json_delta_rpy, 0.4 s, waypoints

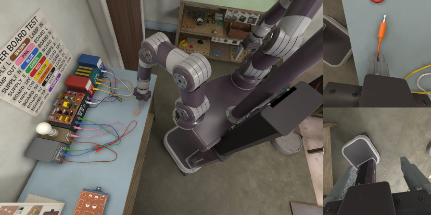R 189 -354 225, 0 0 -100, -35 -94 0, 94. L 339 286 24, -13 24 -96, 88 47 -1, 2. Base. Camera -81 448 872, 35 -27 -90, -56 -83 4

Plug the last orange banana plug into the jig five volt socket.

{"right": {"position": {"x": 0.2, "y": -0.3, "z": -0.1}, "rotation": {"roll": 0.0, "pitch": -0.1, "yaw": 0.0}}, "left": {"position": {"x": 103.3, "y": -124.2, "z": 1.7}, "rotation": {"roll": -0.4, "pitch": -0.1, "yaw": 2.6}, "grip": 0.00}, "base": {"forward": -0.2, "left": 0.1, "turn_left": 0.0}}
